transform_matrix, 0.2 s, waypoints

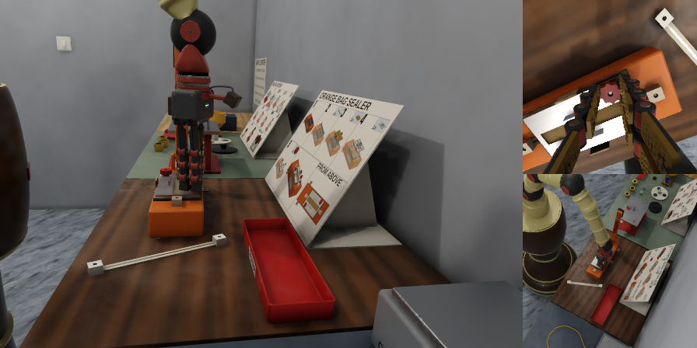R 491 -241 92, 0 0 -100, -69 -72 0, 23. Base. Camera 242 -908 312, 50 82 -28, 86 -51 5
matrix: 0.723 -0.691 0.001 0.491 -0.691 -0.723 0.000 -0.241 0.000 -0.001 -1.000 0.092; gripper: 0.023
base: 0.000 0.000 0.000

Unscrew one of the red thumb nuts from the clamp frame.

matrix: 0.749 -0.663 0.000 0.491 -0.663 -0.749 0.001 -0.242 -0.001 -0.001 -1.000 0.092; gripper: 0.017
